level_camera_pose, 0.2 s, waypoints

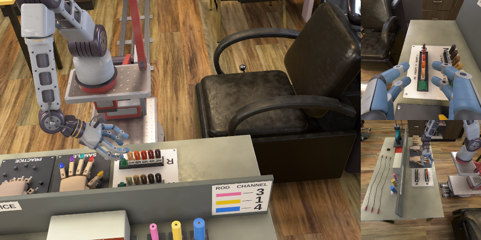R -250 981 903, 76 64 9, 13 -1 -99, 46, tips 18 -31 147, 18 31 147, -18 31 146, -18 -30 147. Camera 1077, -4 69 72, 100 5 0
R437745476576564509513499401046t500500500i500500500m500500500r500500500

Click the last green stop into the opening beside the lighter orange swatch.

R432729487573569495492501400046r500501500
